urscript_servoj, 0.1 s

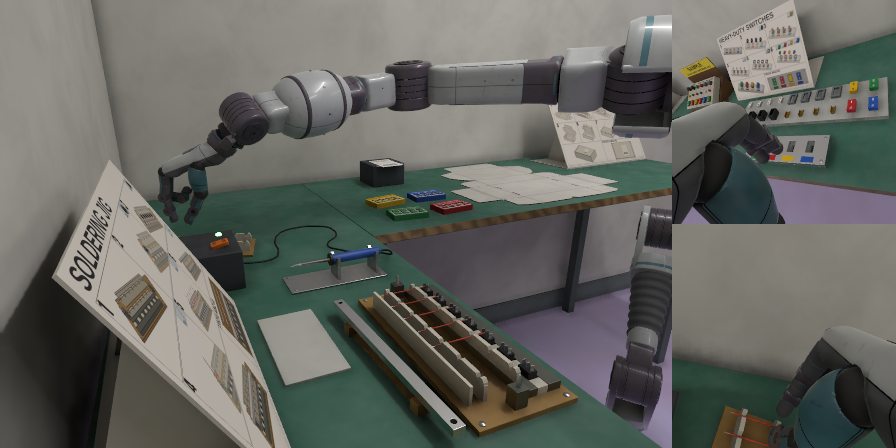R joints 99 89 -73 67 56 -50 57, 618 -1009 888, 10 -13 -99, 45 -88 16, 2, tips 21 42 153, 24 74 155, 9 54 93. L joints 122 30 -75 113 58 -97 77, 718 -23 1033, 0 0 -100, -100 0 0, 119, tips 22 14 152, 30 -130 154, 6 -130 154. Torso joints 341. Camera 1232 -228 1174, -80 -50 -32, -52 85 -3
servoj([1.7252, 1.5556, -1.2673, 1.1731, 0.9810, -0.8765, 0.9929]) # right
rq_move(251) # right
set_thumb([0.021, 0.042, 0.153]) # right
set_index([0.024, 0.074, 0.155]) # right
set_middle([0.009, 0.054, 0.093]) # right
servoj([2.1351, 0.5221, -1.3057, 1.9755, 1.0127, -1.6993, 1.3389]) # left
rq_move(0) # left
set_thumb([0.022, 0.014, 0.152]) # left
set_index([0.030, -0.130, 0.154]) # left
set_middle([0.006, -0.130, 0.154]) # left
set_torso([0.341])

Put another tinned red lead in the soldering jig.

servoj([1.6874, 1.5474, -1.2851, 1.1665, 0.9626, -0.8311, 1.0367]) # right
